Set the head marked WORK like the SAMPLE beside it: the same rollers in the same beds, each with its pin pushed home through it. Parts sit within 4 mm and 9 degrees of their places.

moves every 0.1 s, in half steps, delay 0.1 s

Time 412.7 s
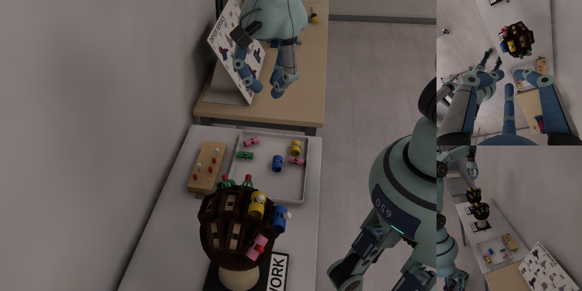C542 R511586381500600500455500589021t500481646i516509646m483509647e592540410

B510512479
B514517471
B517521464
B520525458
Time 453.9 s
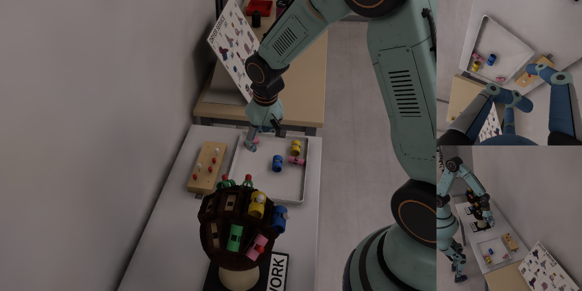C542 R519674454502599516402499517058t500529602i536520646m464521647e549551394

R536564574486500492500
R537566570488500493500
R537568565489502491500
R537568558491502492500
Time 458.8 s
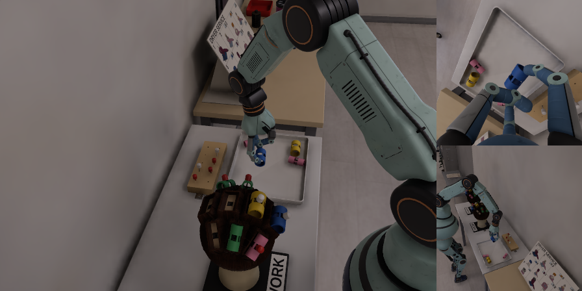C542 R517696463523597494403523512051t500528602i532518647m469518647e536572414

R431436448500498493500
R432436446501498494500
R434436443501498494500
R435438441503498495500
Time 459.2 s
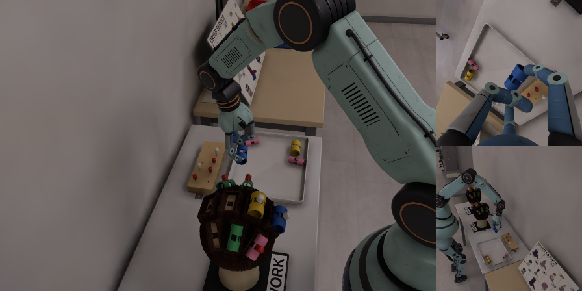C542 R502681451528596496405528510051t500528602i532518647m469518647e531566403

R435440441505498496500
R437442438504500498500
R440446433504500498500
R441446428504500498500
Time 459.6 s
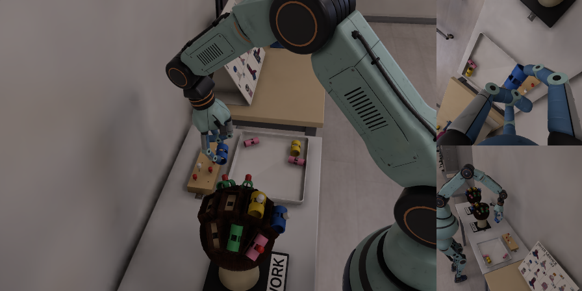C542 R489668438530595500405530511051t500528602i532518647m469518647e528562392

R445450421503502495500
R447452418503504495500
R454460415501504494500
R460464409500504493500
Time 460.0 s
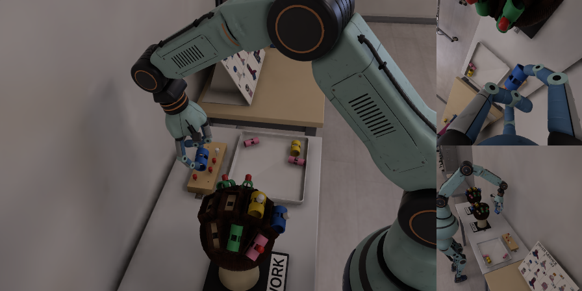C542 R476657417535594503407534514051t500528602i532518647m469518647e525559382

R469472406497504489500
R476478405497504486500
R487486414498504485500
R494490426498504485500
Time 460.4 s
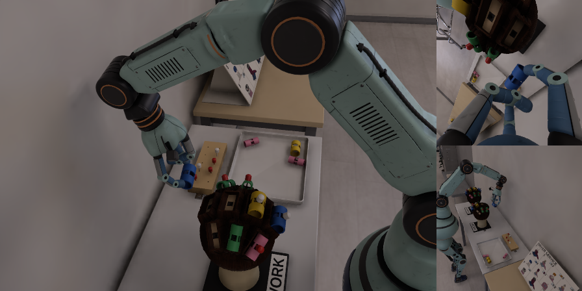C542 R472652399543590501411542516051t500528602i532518647m469518647e521560374

R499496441498504485500
R502500454498504487500
R504504470498502492500
R507508488
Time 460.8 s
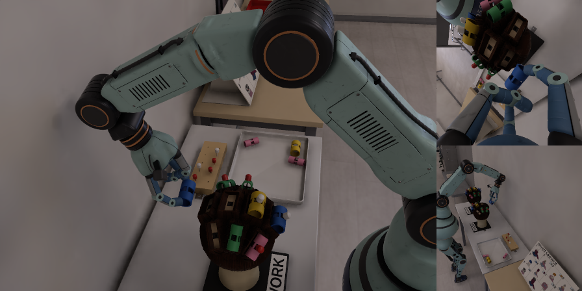C542 R472652389551586499415550518051t500528602i532518647m469518647e518562371

hold
hold
R500500500
hold
hold
